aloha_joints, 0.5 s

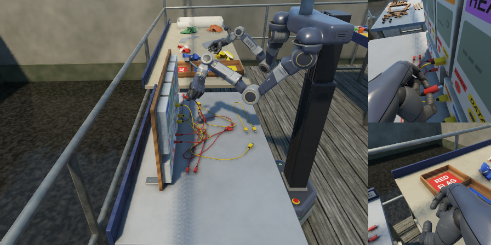R joints 88 37 -44 108 45 -80 40, 457 -466 244, 49 38 -79, 64 -76 3, 14, tips 17 27 106, 17 68 108, 6 43 74, -10 41 66, -21 39 60. L joints -18 47 -10 68 -43 -106 116, 621 152 190, 52 8 -85, 11 -99 -3, 1, tips 17 -37 106, 18 -60 108, 6 -45 62, -10 -43 55, -22 -42 50. Torso joints 613. Base. Camera 562 1380 809, 5 -85 -53, -100 -4 -3
[-0.314, 0.818, -0.174, 1.186, -0.759, -1.843, 2.025, 0.01, 0.017, -0.037, 0.106, 0.018, -0.060, 0.108, 0.006, -0.045, 0.062, -0.010, -0.043, 0.055, -0.022, -0.042, 0.050, 1.529, 0.646, -0.771, 1.887, 0.793, -1.390, 0.698, 0.14, 0.017, 0.027, 0.106, 0.017, 0.068, 0.108, 0.006, 0.043, 0.074, -0.010, 0.041, 0.066, -0.021, 0.039, 0.060, 0.613, 0.000, 0.000, 0.000]

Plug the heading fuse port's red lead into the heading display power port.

[-0.306, 0.850, -0.172, 1.100, -0.736, -1.762, 2.024, 0.00, 0.018, -0.044, 0.102, 0.019, -0.052, 0.103, 0.006, -0.045, 0.062, -0.010, -0.044, 0.055, -0.022, -0.042, 0.050, 1.529, 0.646, -0.771, 1.887, 0.793, -1.389, 0.698, 0.14, 0.017, 0.027, 0.106, 0.017, 0.068, 0.108, 0.006, 0.043, 0.075, -0.010, 0.041, 0.066, -0.021, 0.039, 0.060, 0.613, 0.000, 0.000, 0.000]
